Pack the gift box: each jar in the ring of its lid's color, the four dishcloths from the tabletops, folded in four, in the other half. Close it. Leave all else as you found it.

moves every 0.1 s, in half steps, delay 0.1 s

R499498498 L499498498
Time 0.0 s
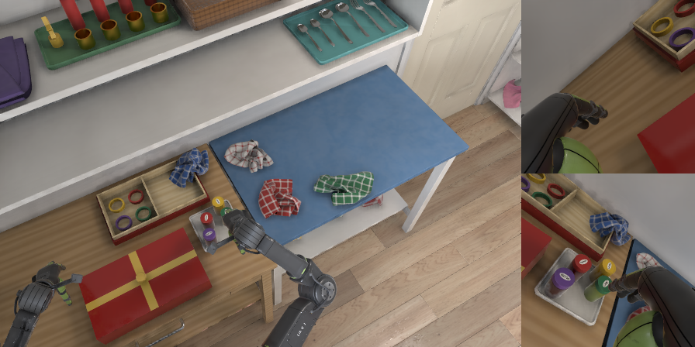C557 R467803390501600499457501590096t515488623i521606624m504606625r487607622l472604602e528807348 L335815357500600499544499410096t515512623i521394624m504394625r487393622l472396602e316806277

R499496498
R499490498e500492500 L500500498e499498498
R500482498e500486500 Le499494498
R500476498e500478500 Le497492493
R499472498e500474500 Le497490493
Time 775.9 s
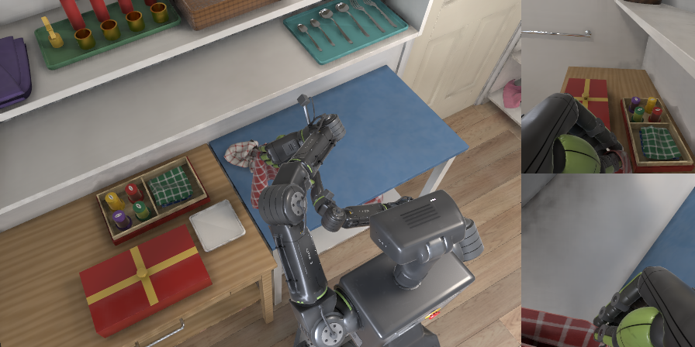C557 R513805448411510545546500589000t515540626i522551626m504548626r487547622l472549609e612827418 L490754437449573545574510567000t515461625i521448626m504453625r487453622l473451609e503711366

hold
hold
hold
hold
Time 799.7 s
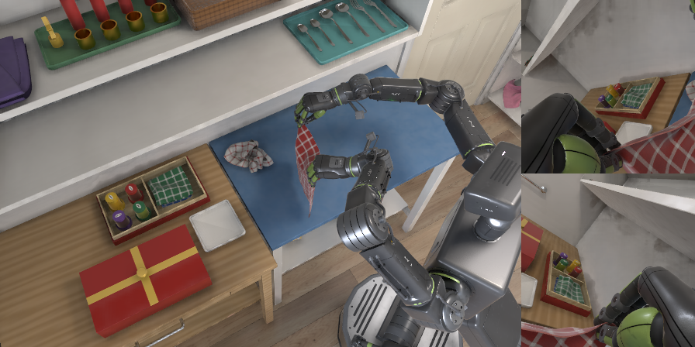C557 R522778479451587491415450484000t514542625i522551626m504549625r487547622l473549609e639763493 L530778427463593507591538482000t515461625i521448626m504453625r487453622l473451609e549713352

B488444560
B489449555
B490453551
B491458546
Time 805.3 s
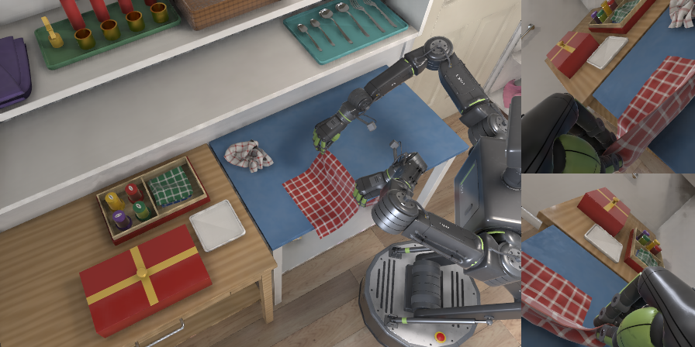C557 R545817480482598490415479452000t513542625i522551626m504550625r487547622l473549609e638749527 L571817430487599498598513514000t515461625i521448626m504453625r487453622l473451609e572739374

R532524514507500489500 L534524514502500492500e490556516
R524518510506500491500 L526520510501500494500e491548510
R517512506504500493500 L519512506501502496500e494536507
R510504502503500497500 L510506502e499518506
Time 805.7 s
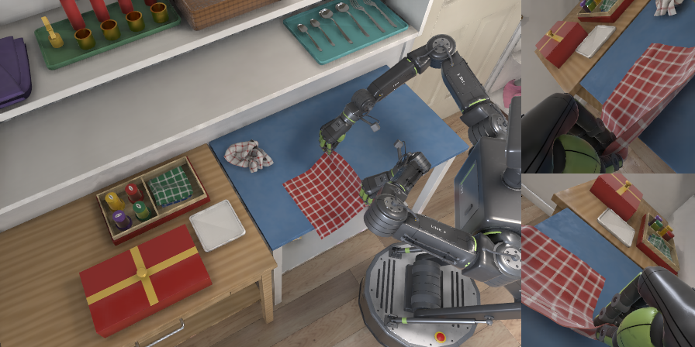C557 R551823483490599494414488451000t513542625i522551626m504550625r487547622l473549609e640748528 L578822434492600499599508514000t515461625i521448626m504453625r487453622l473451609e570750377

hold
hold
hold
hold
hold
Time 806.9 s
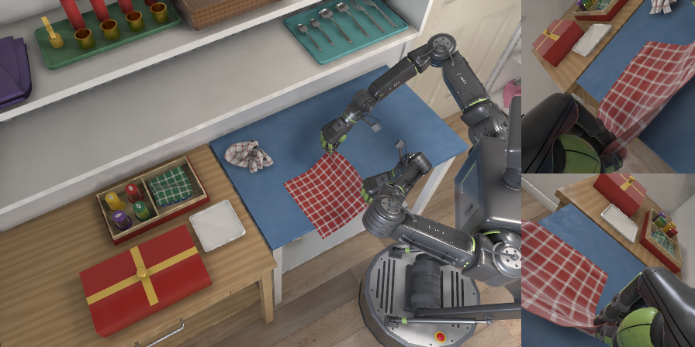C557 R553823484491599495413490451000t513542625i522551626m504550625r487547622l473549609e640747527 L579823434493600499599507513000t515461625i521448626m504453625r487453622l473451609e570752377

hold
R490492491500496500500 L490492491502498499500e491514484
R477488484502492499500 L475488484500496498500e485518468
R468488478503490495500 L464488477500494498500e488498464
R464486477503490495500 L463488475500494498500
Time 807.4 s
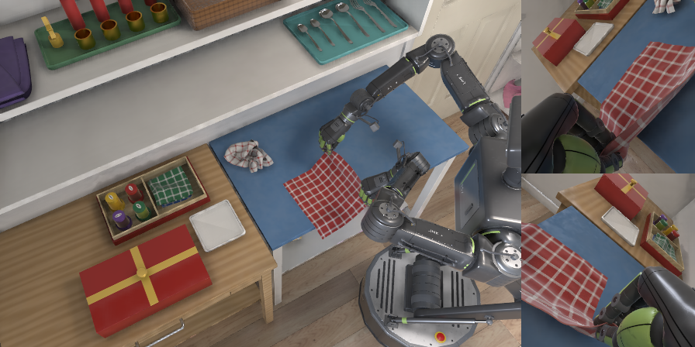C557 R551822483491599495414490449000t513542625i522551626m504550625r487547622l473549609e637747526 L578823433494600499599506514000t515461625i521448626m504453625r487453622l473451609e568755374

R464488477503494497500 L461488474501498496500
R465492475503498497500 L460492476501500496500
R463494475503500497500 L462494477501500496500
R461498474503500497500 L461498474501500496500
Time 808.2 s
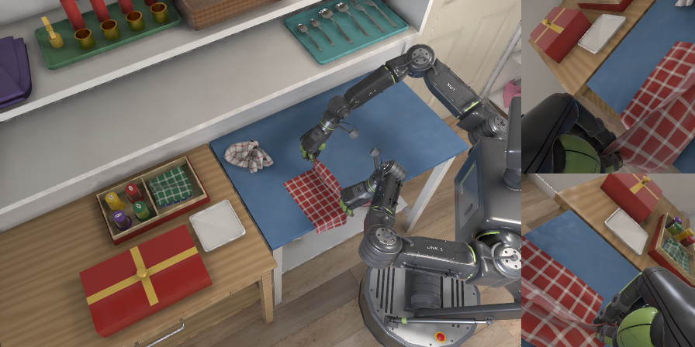C557 R533822473499600499417499445000t513542625i522551626m504550625r487547622l473549609e618747515 L560821423501600500599499517000t515461625i521448626m504453625r487453622l473451609e565753356

R464516477503500495500 L464514477501500496500
R464518477503500497500 L464518477501500496500
R468522478503500497500 L468524480501500496500
R470526481503500497500 L470526481501498496500
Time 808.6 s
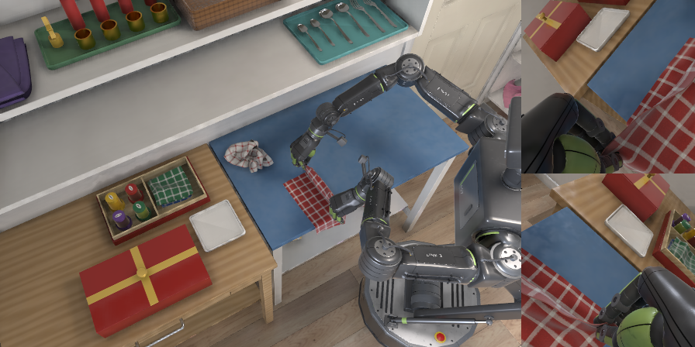C557 R525825469503600501417503445000t513542625i522551626m504550625r487547622l473549609e610751508 L551825418504600500599496517000t515461625i521448626m504453625r487453622l473451609e564756349

R472528481503500497500 L472528481
R473530482505500495500 L473530482503500497500
R475532482505500495500 L477532484
R479536483505500495500 L476534486501500496500
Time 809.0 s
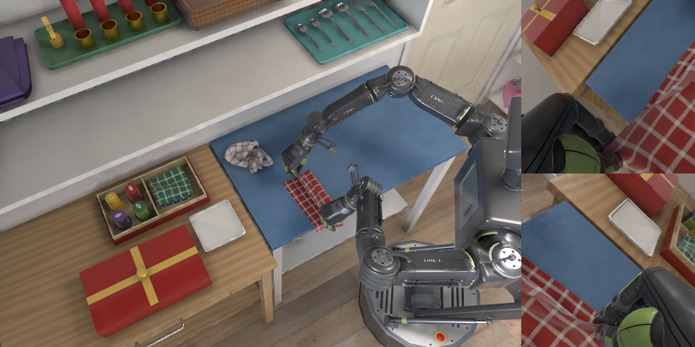C557 R519831465506600504417507445000t513542625i522551626m504550625r487547622l473549609e602756500 L545832415507600501598493517000t515461625i521448626m504453625r487453622l473451609e563760345

R482538488503500495500 L482538488501500496500
R486536491503500495500 L486538491501500496500
R491530494 L491530494
R497522495502500499500 L497520497
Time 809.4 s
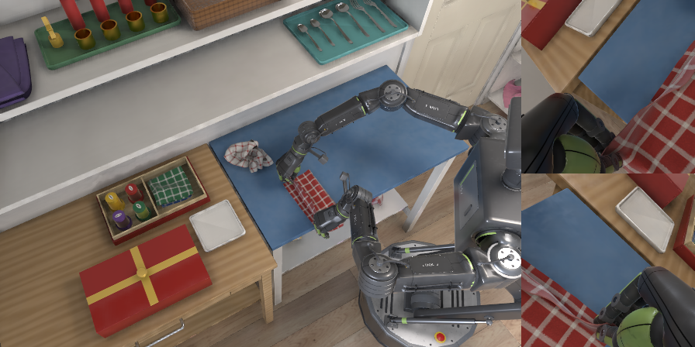C557 R515840463511599507418513445000t513542625i522551626m504550625r487547622l473549609e597763492 L541840412510599502598490517000t515461625i521448626m504453625r487453622l473451609e563765343

R500510498 L500510498
hold
hold
hold
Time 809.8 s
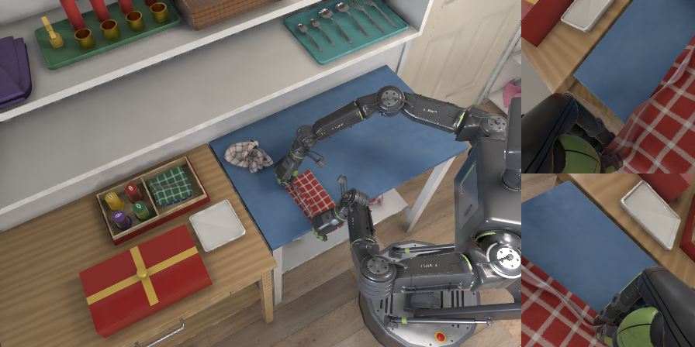C557 R514843462512599507418514445000t513542625i522551626m504550625r487547622l473549609e596766490 L540843412510599502598489517000t515461625i521448626m504453625r487453622l473451609e563767343

hold
hold
R502500500 L502498500
hold
R504498501
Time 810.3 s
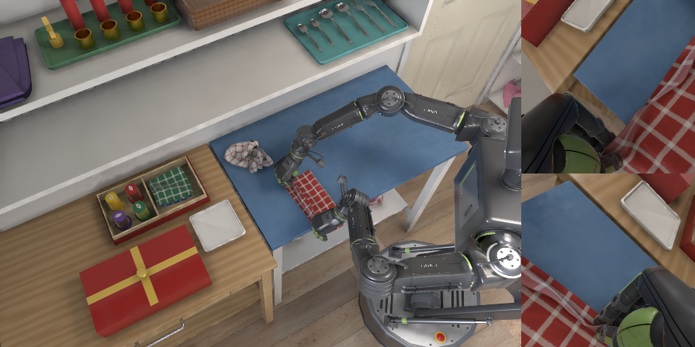C557 R514843462512599508418514445000t513542625i522551626m504550625r487547622l473549609e596766490 L540843412510599502598489517000t515461625i521448626m504453625r487453622l473451609e563767343

hold
hold
hold
L502496500
R506488501 L506488501500500498500
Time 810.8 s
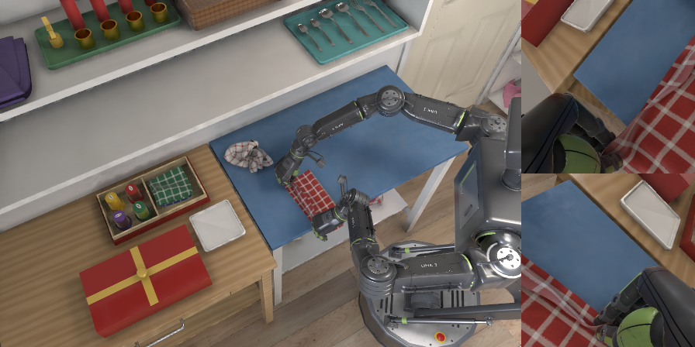C557 R514843462512599508418514445000t513542625i522551626m504550625r487547622l473549609e596766490 L540843412510599502598489517000t515461625i521448626m504453625r487453622l473451609e563767343

R510478502502500499500 L510478502
R511472505 L512472503501500496500
R513476505500500498500 L514474503501500494500
R515482508503500495500 L517484506502500492500
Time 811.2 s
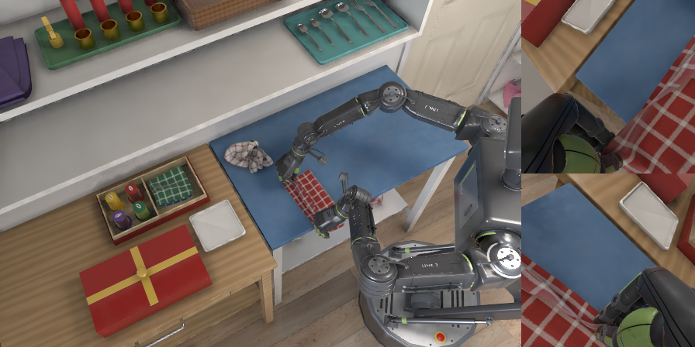C557 R515839463512599509418515445000t513542625i522551626m504550625r487547622l473549609e596763492 L542839413513599503598487517000t515461625i521448626m504453625r487453622l473451609e563766342

R517492508504500493500 L519494506500500492500
R509506504503500495500 L510508502500500492500
R502518500503500497500 L500518498501500494500
R497522495 L497522495501500496500
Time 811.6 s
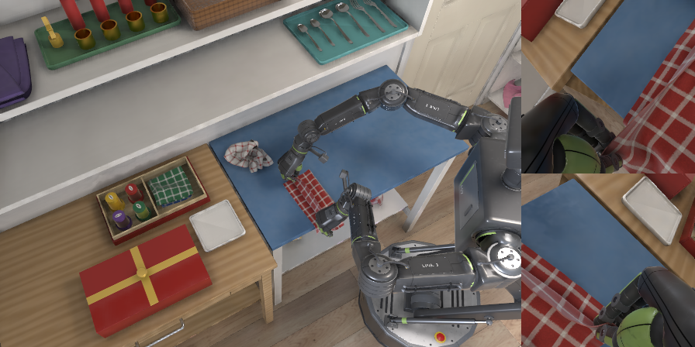C557 R517839465516598511418520446000t513542625i522551626m504550625r487547622l473549609e597761493 L544839414519598503597481517000t515461625i521448626m504453625r487453622l473451609e563766343

R495518495 L495518495501500496500e500506500
R499508496 L497510497
hold
R502498499
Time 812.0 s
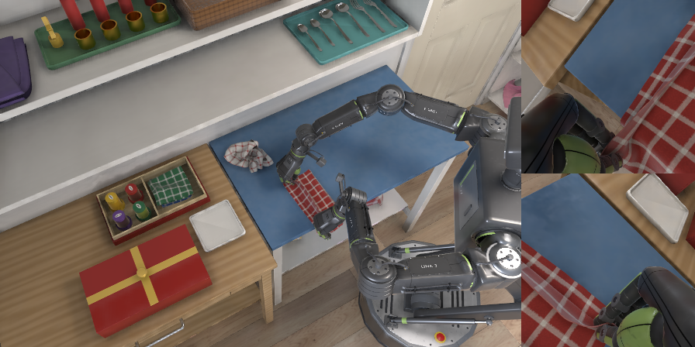C557 R516843464517598511419520446000t513542625i522551626m504550625r487547622l473549609e596764490 L543843413521598504596479517000t515461625i521448626m504453625r487453622l473451609e563767342

R502498500
hold
hold
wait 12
R504494499 L502496499
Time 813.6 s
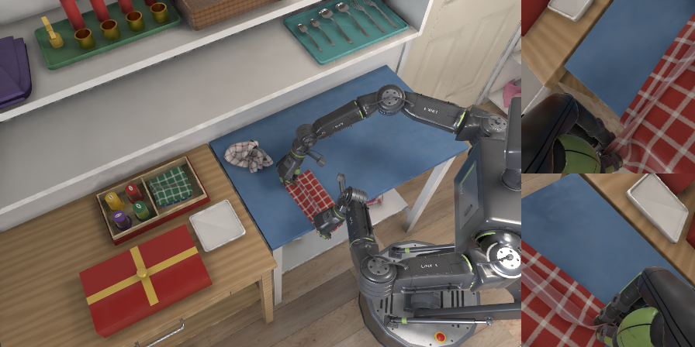C557 R516843464517598511419520446000t513542625i522551626m504550625r487547622l473549609e596764490 L543843413521598504596479517000t515461625i521448626m504453625r487453622l473451609e563767343

R508482502500500502500 L508484502499498504500
R511468505497498503500 L512468503499498506500
R515458508496498507500 L515458506498498508500
R519456508496498507500 L517456508498496508500
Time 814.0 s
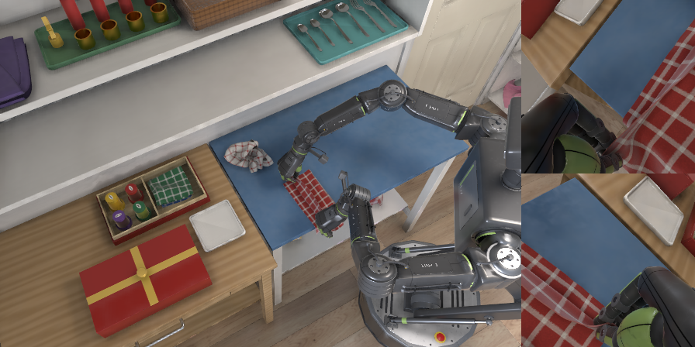C557 R518838465515598510419518445000t513542625i522551626m504550625r487547622l473549609e597762493 L545838414518598503597482518000t515461625i521448626m504453625r487453622l473451609e563766343

R522456511494498507500 L522458511498496508500
R525460514494500507500 L528460513498498508500
R531464515497500505500 L530464513498498508500
R533466516497500505500 L531466515498500508500e501476521
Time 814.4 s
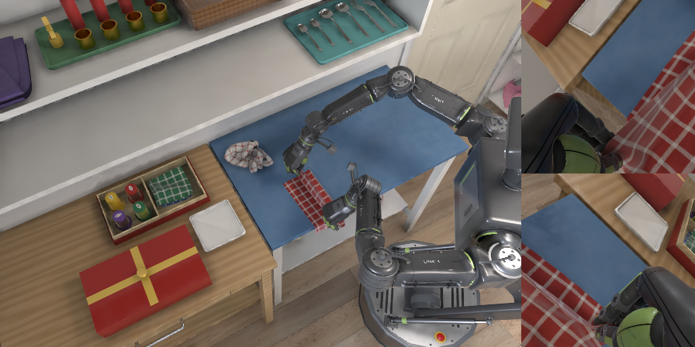C557 R522830468509599507418512444000t513542625i522551626m504550625r487547622l473549609e603755501 L549830416512599502597488520000t515461625i521448626m504453625r487453622l473451609e563761346

R533468516495500505500 L535470516499500506500e502480527
R535472518495500505500 L535474516499500506500e502484527
R538478521497500505500 L539480519499500506500e503490533
R542486522497500503500 L541488520499500506500e504494538
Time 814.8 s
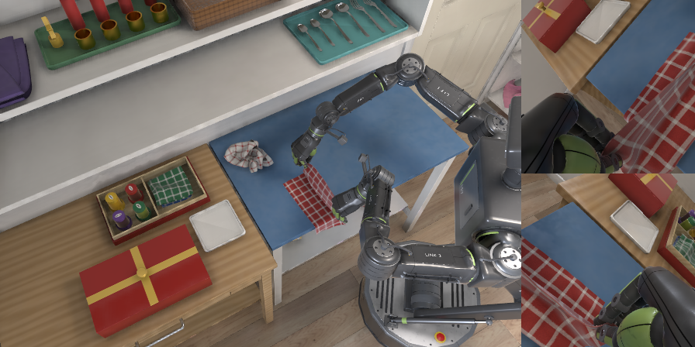C557 R529824471505600504418506443000t513542625i522551626m504550625r487547622l473549609e611750509 L556824420507600501598493520000t515461625i521448626m504453625r487453622l473451609e564757351

R543490520497500503500 L543490520499500506500e504492536
R543492520497500503500 L543492520
R542492522497500503500 L543492520499500504500
R537492519497500503500 L537492517501500504500
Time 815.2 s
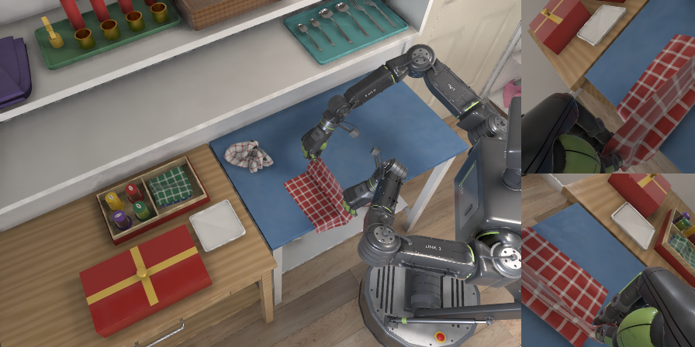C557 R538823476502600501418503443000t513542625i522551626m504550625r487547622l473549609e620748516 L565822425503600500598497521000t515461625i521448626m504453625r487453622l473451609e565755359

R514490503500500500500 L513492505
R486490489503500497500 L486492491501500496500
R467496476505498495500 L466496478502500492500
R461502473506498493500 L461502474502500492500
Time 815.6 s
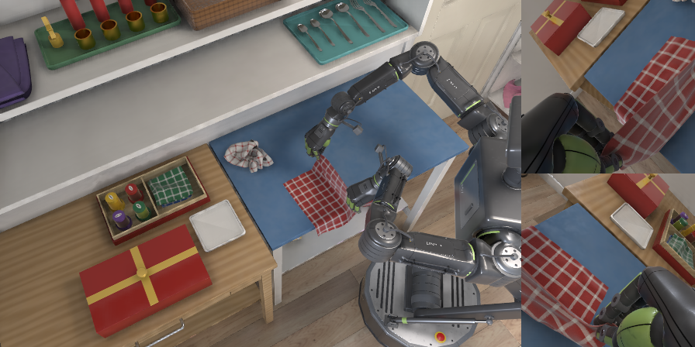C557 R539821477503600502418503443000t513542625i522551626m504550625r487547622l473549609e623747518 L566821426503600501598497521000t515461625i521448626m504453625r487453622l473451609e565755361

R461506474506500493500 L461506474502500492500
R462508477503502495500 L462508477502500492500
R464512477503500495500 L464512477502500492500
R466516478505500495500 L466518478501500494500
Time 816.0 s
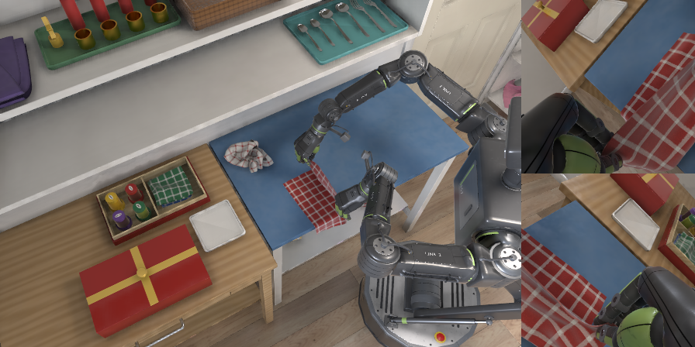C557 R530823472508600505418509444000t513542625i522551626m504550625r487547622l473549609e613748510 L557823421510600502597490521000t515461625i521448626m504453625r487453622l473451609e564757353

R468522478506500493500 L466522478501500494500
R468526478506500493500 L468526480502500492500
R470528479505500495500 L470528481502500492500e499514477
R473530482505500495500 L473532482502500492500e500514484
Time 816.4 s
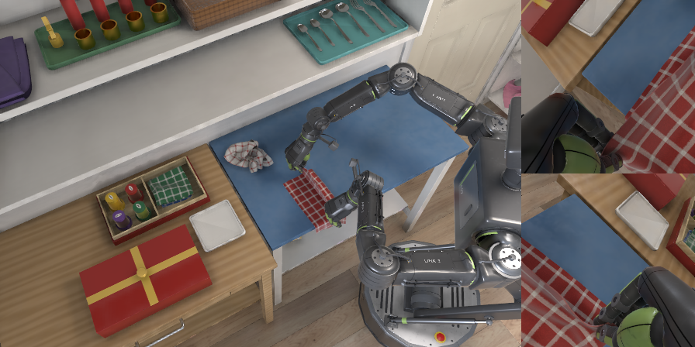C557 R523829468513599509419516444000t513542625i522551626m504550625r487547622l473549609e604752502 L550829417515599503597484520000t515461625i521448626m504453625r487453622l473451609e563760346

R477534484505500495500 L476534486501500494500
R480536487503500497500 L480536487501500496500
R484538488502500499500 L484538490503500497500
R488538491 L488536491
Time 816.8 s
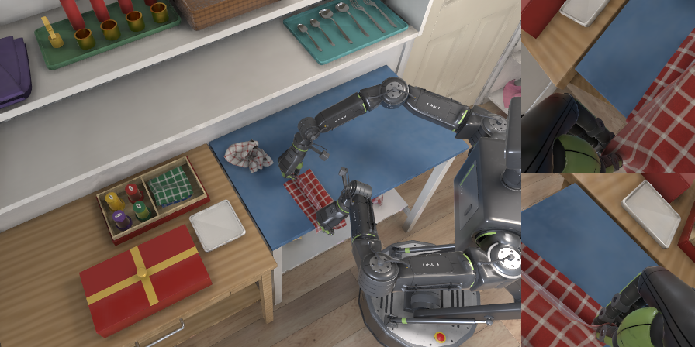C557 R517836465517598511419520444000t513542625i522551626m504550625r487547622l473549609e598759493 L545837414520598504596480520000t515461625i521448626m504453625r487453622l473451609e563764343

R492532492 L492530492
R497522495500500500500 L495522495
R500508498 L499512498
R502502500
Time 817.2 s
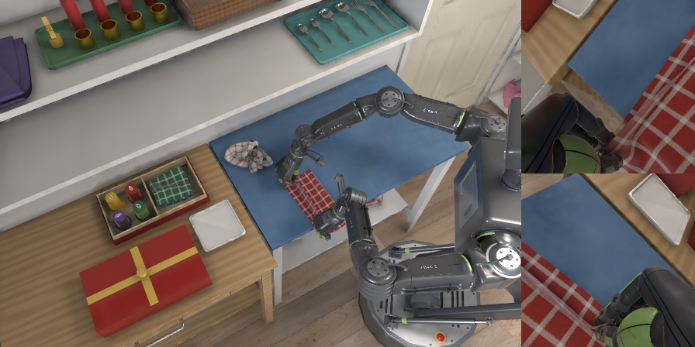C557 R516843464517598512420521444000t513542625i522551626m504550625r487547622l473549609e595765489 L543843412520598505596479520000t515461625i521448626m504453625r487453622l473451609e563768342

hold
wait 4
R500498498
R499496498t502508497i499496498m500500499r500504500l499504501 L499496498t500491497i499506498m500499500r500496500l499496501
R499498498t502495499i500508501m500510500r499514501l498512501 L497496497t500504499i500493500m500488500r499486501l498486501
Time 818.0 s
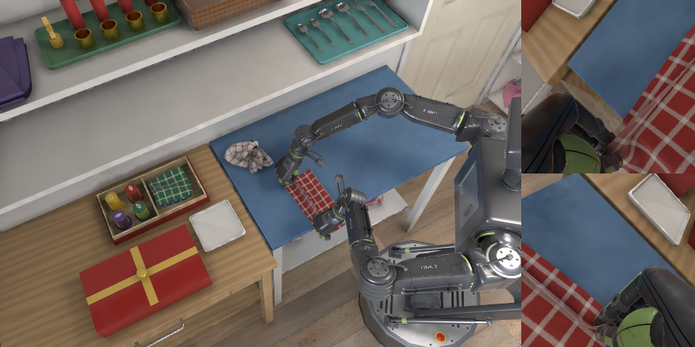C557 R515843464517598512420521444000t513542625i522551626m504550625r487547622l473549609e595766489 L543843412520598505596479520000t515461625i521448626m504453625r487453622l473451609e563769342

R499498498t502484500i499512500m500518501r499524502l499518501 L497496497t500514500i500489499m500480501r500476502l499479501
R499498496t502482500i500519501m501515500r500516500l500519500 L499498498t500517500i500482500m501481501r500484500l501482499
R499496496t501484500i500517499m500512500r501508499l501512499 L499498498i500485500m500486500r501492498
R499496496t500493500i500511499r501504498l501507499 L497498495t500506500r501496498l501495499
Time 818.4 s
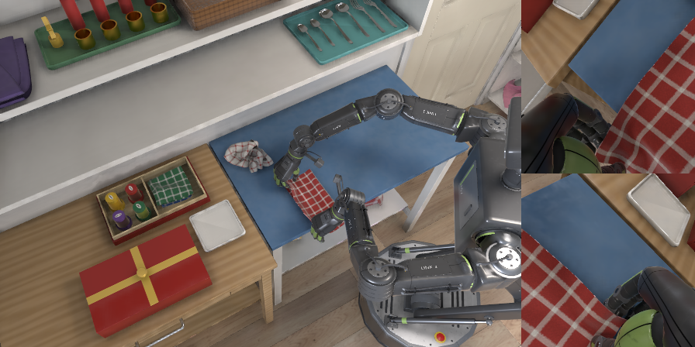C557 R514843463517598512420521444023t515527625i521564627m504566626r487567623l471568610e594766487 L542843412520598505596479520024t515474625i521435626m504434626r487433623l472431610e563769342

R499496498i500504499l501503499 L497496495l500497500
R499496498m500501500 L499496498m500499500
R499496498 L498496500
R499496496r500501500 L499498498
